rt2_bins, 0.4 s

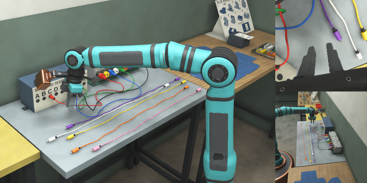R 698 172 80, 10 14 -99, -82 57 0, 23. Camera -126 1131 865, 41 -77 -49, -86 -50 6

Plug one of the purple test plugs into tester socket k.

0 113 147 108 128 128 183 203
